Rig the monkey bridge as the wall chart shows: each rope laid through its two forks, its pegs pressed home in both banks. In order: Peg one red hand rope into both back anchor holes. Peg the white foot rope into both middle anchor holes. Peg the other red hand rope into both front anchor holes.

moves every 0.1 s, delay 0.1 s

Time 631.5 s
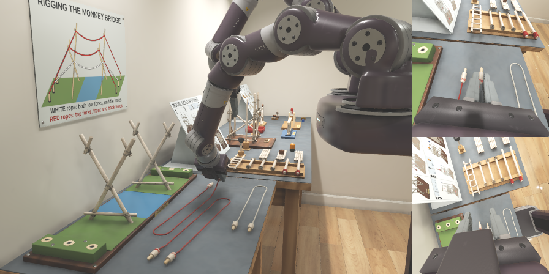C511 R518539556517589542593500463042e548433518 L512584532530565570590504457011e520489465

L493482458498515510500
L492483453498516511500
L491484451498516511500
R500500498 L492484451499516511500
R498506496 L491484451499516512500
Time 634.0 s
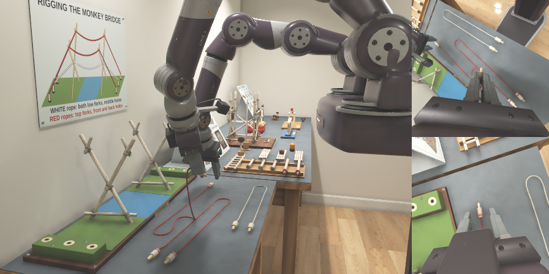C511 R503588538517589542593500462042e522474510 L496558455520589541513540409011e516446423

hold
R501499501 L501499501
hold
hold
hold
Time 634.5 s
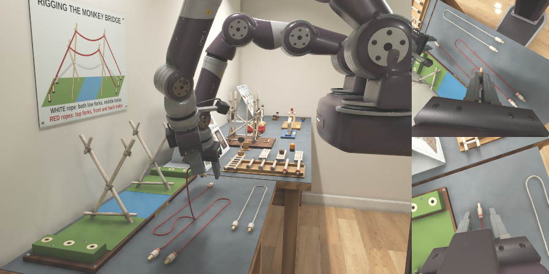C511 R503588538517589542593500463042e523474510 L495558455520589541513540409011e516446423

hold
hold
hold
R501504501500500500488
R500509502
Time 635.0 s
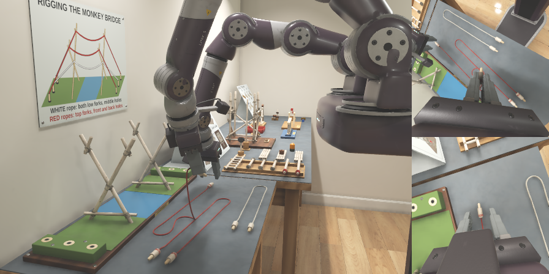C511 R503588538517589542593500462030e522475511 L495558455520589541513540409011e516446423

R500513502499501501500
R500514502
R501513501
R501512500
R501508500
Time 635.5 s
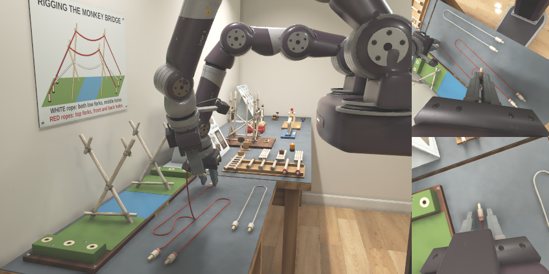C511 R502595539517589541592500462030e521481512 L495558455520589541513540409011e516446423

R501505500
R501502500
hold
hold
R501501500500500500470
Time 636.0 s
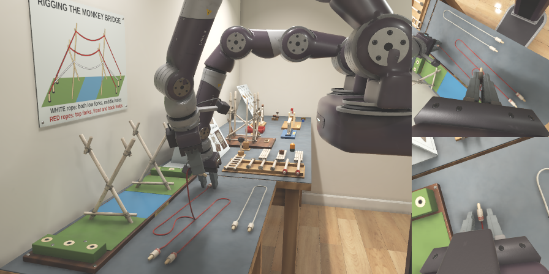C511 R502597539517589541592500462030e521482512 L496558455520589541513540409011e515446423

hold
hold
hold
hold
hold
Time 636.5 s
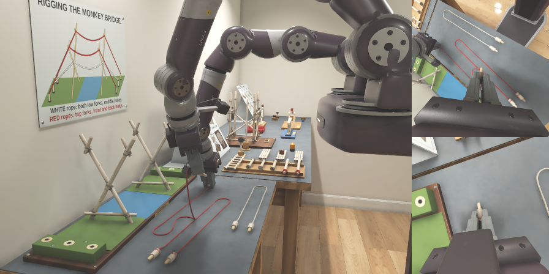C511 R502597539517589542592500462011e521482512 L496558455520589542513540409011e515446423

R501494500 L499498496501501501500
R501487501 L497496491501502502500
R502475503500500502500 L494492483501502504500
R504467505500502504500 L491489476500502505500
R507463510498506508500 L488487469500503506500
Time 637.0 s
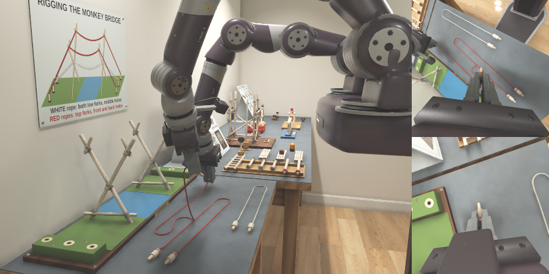C511 R503588540514590541592503461011e523473512 L493555449517589542509542409011e516444418

R510462516497510512500 L485486465499504507500
R512462520495513514500 L483485463499504509500
R514462522495514514500 L483485463499503509500
R514462523495514514500 L484485462498503509500
R513462522495513514500 L483485462497503509500
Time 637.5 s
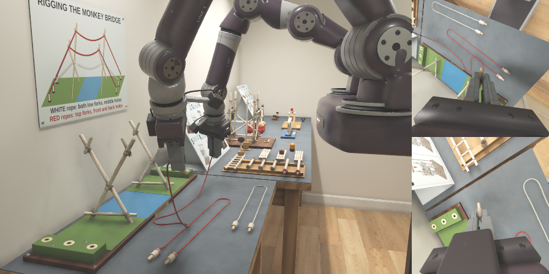C511 R508568550500595532579520442011e535450523 L484548430507591541497541409011e520439407

R513463521495512514500 L483485463497503509500
R512464520496512514500 L484485465497503508500
R511465520496512514500 L485485466497502508500
R510466519496512515500 L486484468497502508500
R509465518496512516500 L487481470497503508500
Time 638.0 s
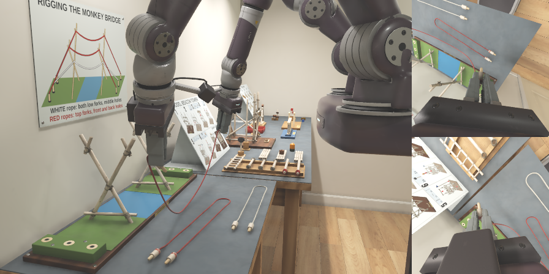C511 R513550561481595526557533425011e553434529 L476541412495593537487536408011e524436399

R508464517496511516500 L488478473497503508500
R506462516497511516500 L489474476497503509500
R504461514497511516500 L489471479497504509500
R501461513497510516500 L489468483497504508500
R496462513497509516500 L487467487498504508500
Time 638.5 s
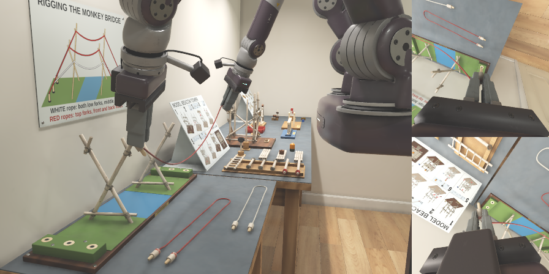C511 R515530569459587526530540414011e569423528 L470527400483593534476529407011e530430396

R488466513496509517500 L482470493498505509500
R480471512495508517500 L477474498498506510500
R472478512494506517500 L471480503498505511500
R465483512493505517500 L465485507499505511500
R460489513492504516500 L459491510499505511500
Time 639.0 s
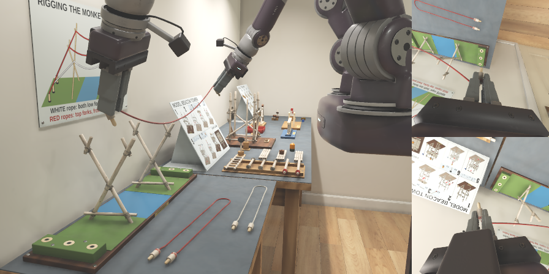C511 R504517575438575525507536407011e572422529 L456515399470590533463521409011e530429397

R456494513491503516500 L456495511499505511500
R454497513490503515500 L454498512499504511500
R454497512490503515500 L454500512499504512500
R454498512491502515500 L454500512499504513500
R455499511491502516500 L454500512499504513500
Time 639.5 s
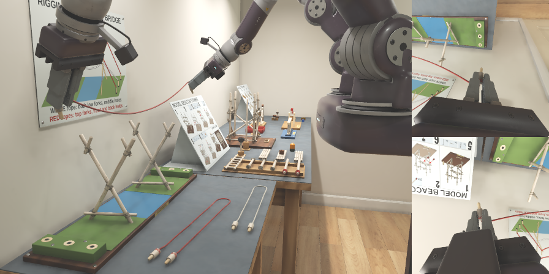C511 R479515581422560516494519402011e561432538 L432514405457584534452510413011e519438398

R458502510490502516500 L458504512499504512500
R462506508490502515500 L463509511499503512500
R470513505491501511500 L471514510500502509500
R479519502493500506500 L479519509500501506500
R487526499497499503500 L489526507
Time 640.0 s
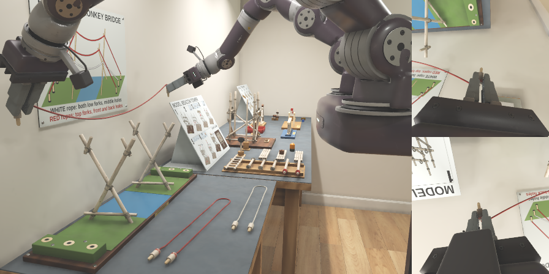C511 R461520585412546509490500400011e551447546 L414520411446577535446501416011e509451400

R492531495 L496531507
R496535492 L501535507
R498537490500500500500 L503537507
R498540486 L504540508
R496542482 L504542510
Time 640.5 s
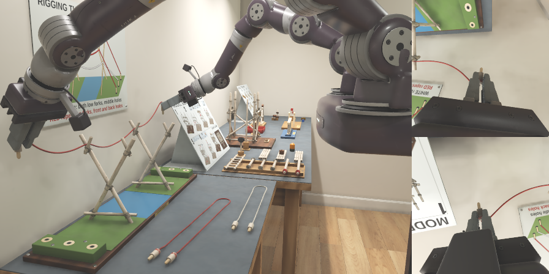C511 R458539581411545508491499400011e544459549 L413538415445576535447501416011e505461401

R494544477 L505544513
R494546474 L506546514
R494547472 L506547515e491531508
R493547471 L506548516
R493545471 L506546516
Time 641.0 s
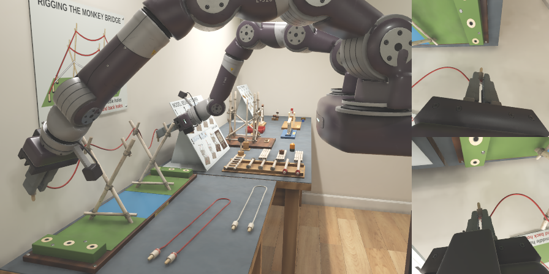C511 R454563568411545508491500400011e536477545 L415563423445576535446501416011e501476405

R494542474 L505541514
R496531480 L505532511
R498521486 L504521507
R500510492 L503510504
R501504496 L503504502
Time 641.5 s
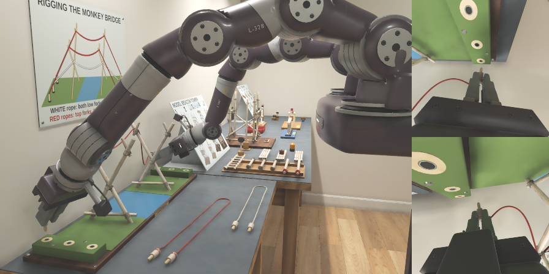C511 R452578559411545508491500400011e531490540 L416578428445576535447501415011e500488408

hold
hold
R500499500 L501499500
hold
hold
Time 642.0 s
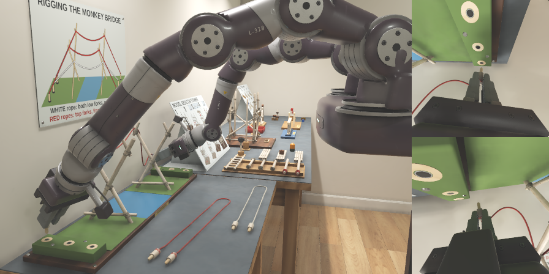C511 R451578559411545508491500400011e531491540 L416578428445576535447501415011e500489408

hold
hold
hold
hold
hold
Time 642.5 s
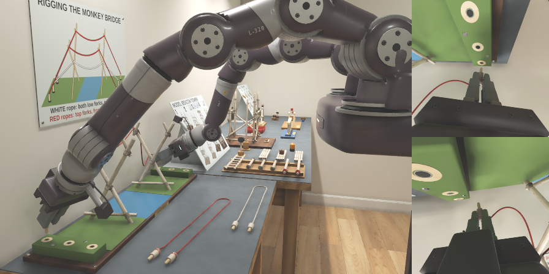C511 R452578559411545508491500400011e531490540 L416578428445576535447501415011e500489408

hold
R502499501
R504500510 L501500501
R506502519500500501500 L500502502499500500500
R507503523 L500503502
R507503521 L500503502
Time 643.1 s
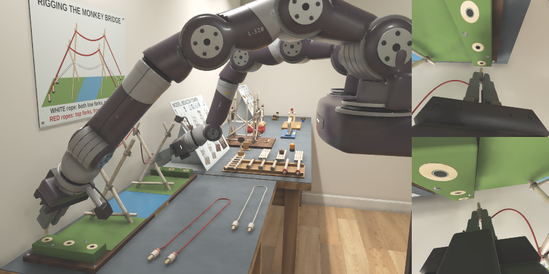C511 R453579564411545508491500400011e534493544 L416579428445576535447500415011e500490408

R504503514 L501503501
R503504506 L501504500
R502505502 L501505499
R501505500 L501505499
R501506500 L502506500
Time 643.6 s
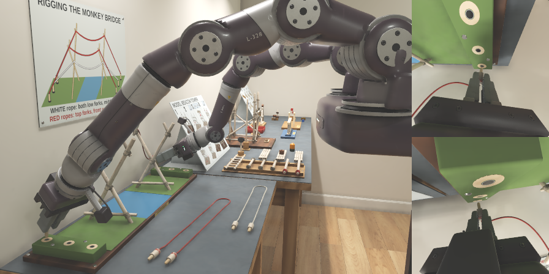C511 R454582569411544508491500400011e535496546 L415581429445576535447500415011e500493409

R501506500 L502507500
R501505499
L501503500500501500500
hold
L501501500500500500500
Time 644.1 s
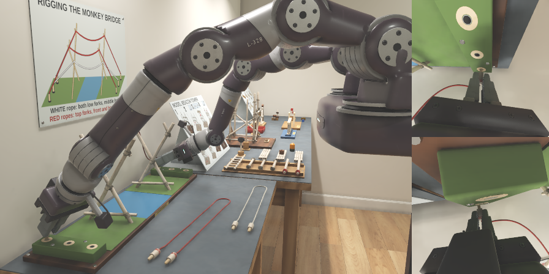C511 R454584569411544508491500400011e535498546 L415584429445576535446500416011e500495408

hold
hold
R501504499 L501503500
R501508499 L501507500
R501511499 L501510500
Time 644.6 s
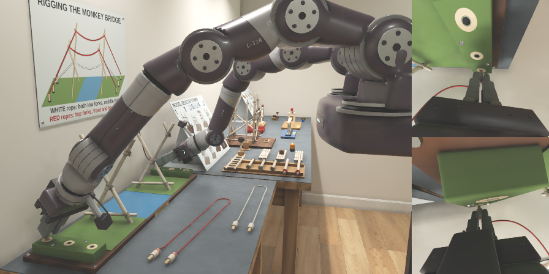C511 R454584569410543508491500400011e535500546 L415584429445576535446500416011e500496408

R501513499 L501512500
R500512499 L501513500
R501511499 L502510500
R501512499 L502511500
hold
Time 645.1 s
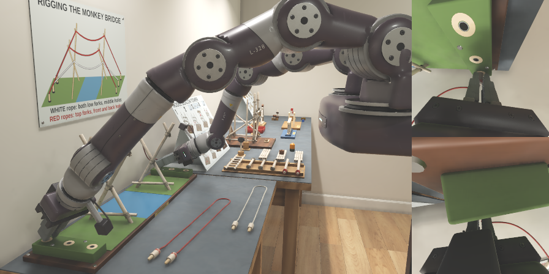C511 R454586569409542508491500400011e536503546 L415585428443574536446500416011e500499408

hold
R501506499 L502506500
R501502499499500496519 L502502501498500498519
R501501499 L502501501
R501500499 L501500501499500499500
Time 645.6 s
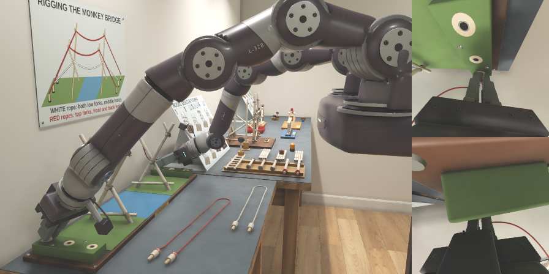C511 R454586569410544508491499400027e535501546 L416586429445575535446500416030e500498409

hold
hold
hold
hold
hold
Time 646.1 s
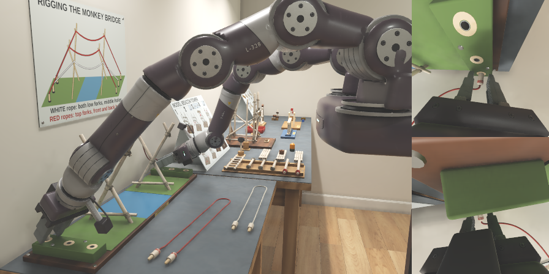C511 R454586569411545508491499400030e535500546 L415586429445576535446499416030e500497409

L499495501
L498492502
hold
L500497500
hold
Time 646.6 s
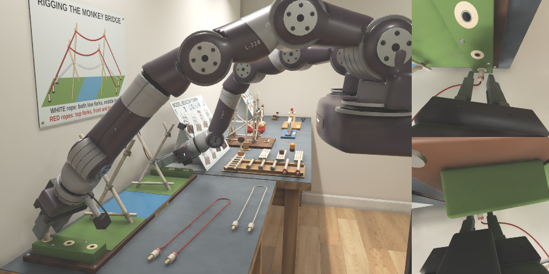C511 R454586569411545508491499400030e535500546 L414584429445576535446499416030e499496409

hold
hold
L501499500500500500470
hold
hold
hold
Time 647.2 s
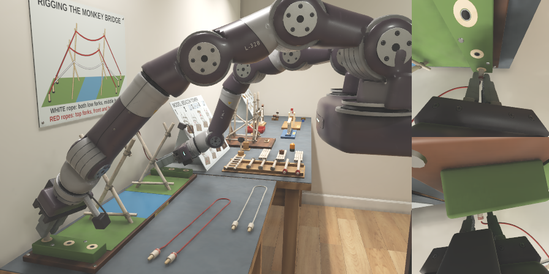C511 R454586569411545508491499400030e535500546 L414584429445576535446499416011e499496409

hold
hold
L502500500
L502502500
L502505500
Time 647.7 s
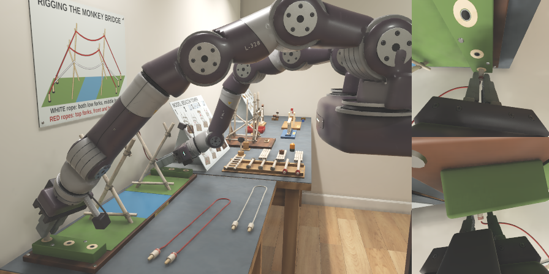C511 R454586569411545508491499400030e535500546 L414584429445576535446499416011e499496409

L502507500
L502510500
L502512500
L502515500
L501501500500500499500
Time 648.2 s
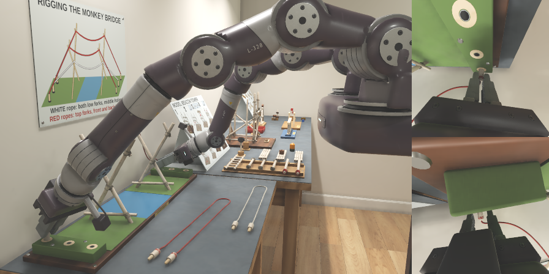C511 R455586569411544508491499400030e535501546 L414584429444575535446499416012e499498409

hold
L501499500
hold
hold
hold
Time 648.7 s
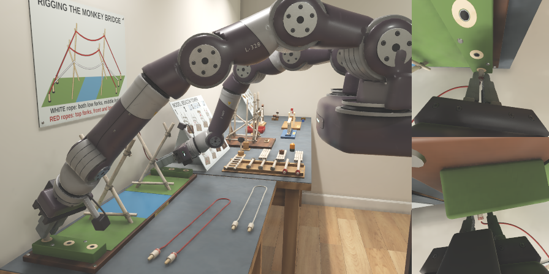C511 R454586569411545508491499400030e535500546 L414584429445575535446500416011e499497409

L502499500
L502499500500500500519
hold
hold
hold
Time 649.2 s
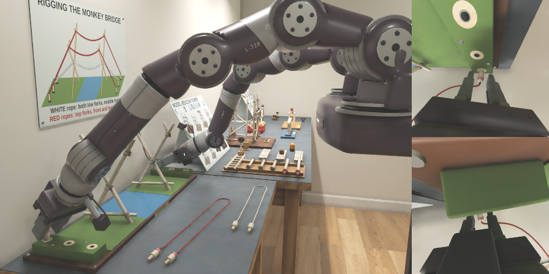C511 R454586569411545508491499400030e535500546 L414584429445576535446500416030e499496409

hold
hold
hold
hold
hold
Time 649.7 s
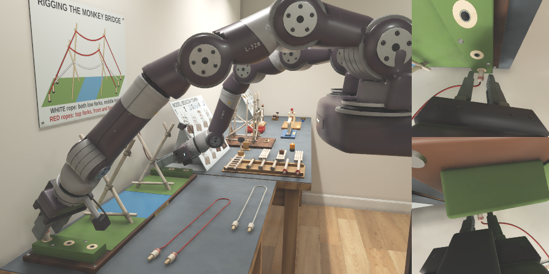C511 R454586569411545508491499400030e535500546 L414584429445576535446500416030e499496409

hold
hold
hold
hold
hold
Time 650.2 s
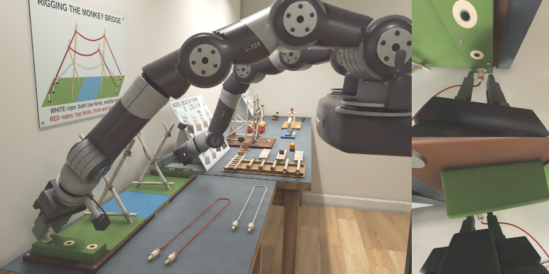C511 R454586569411545508491499400030e535500546 L414584429445576535446500416030e499496409

hold
R506496499500500500504 L504496498500500500503
R513493498500500500512 L508491496500499499512
R522489496500499498500 L514485492499499498500
R530485493500497496500 L521481490498498496500
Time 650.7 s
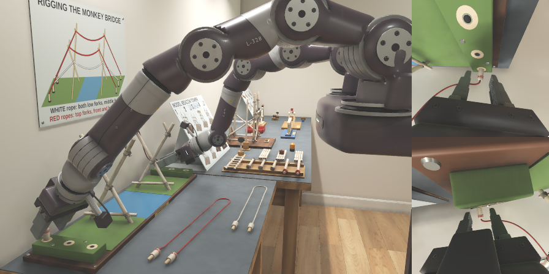C511 R459584568411546508491500400042e536495547 L417581428445576534447500415042e501491408

R538481487500493493500 L531481488498494493500
R544478482501490491500 L540484487498489490500
R547476479501488491500 L546486487497486489500
R548476478501488491500 L548487487497486489500
R548478476501488492500 L549487487497486489500
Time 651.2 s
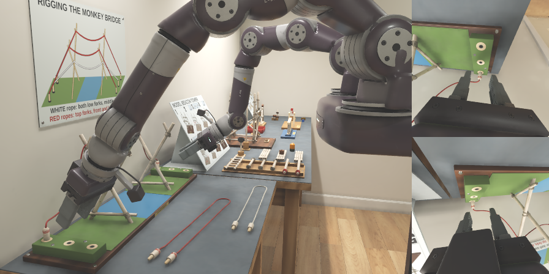C511 R481573560418558496507502400042e543473551 L436573421452585522464503407042e508471409

R547480473501487492500 L550487487497485490500
R546483468501486492500 L551486490497485490500
R545485465500486493500 L550485494497485491500
R544488461500485494500 L543486497497484493500
R542491459499484494500 L536488499497483495500
